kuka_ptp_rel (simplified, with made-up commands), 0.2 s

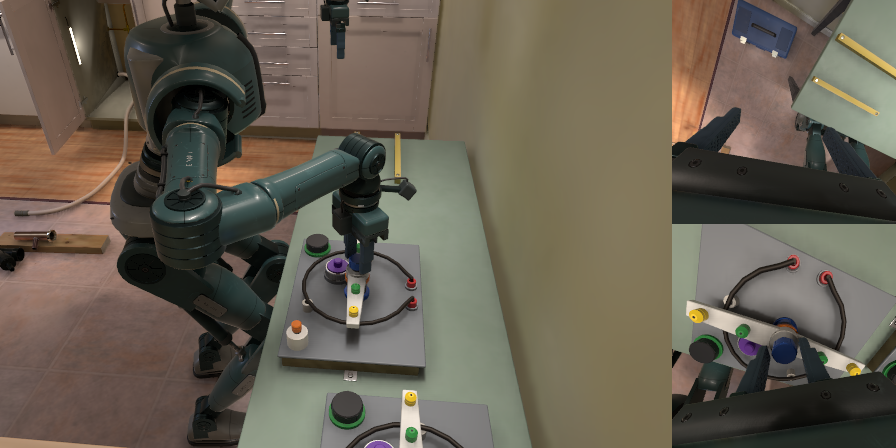R joints 81 93 -83 130 -91 88 -164, 304 -375 123, 0 0 -100, 36 -93 0, 39. L joints -17 113 24 107 113 -89 25, 387 402 250, 0 0 -100, 0 -100 0, 110. Torso joints 284. Base. Camera 155 -1099 741, 12 80 -59, 99 -15 0

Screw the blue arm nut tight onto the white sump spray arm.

R: PTP_REL {A1 -0.10, A2 0.18, A3 0.13, A4 0.17, A5 -0.11, A6 -0.17, A7 -1.49}
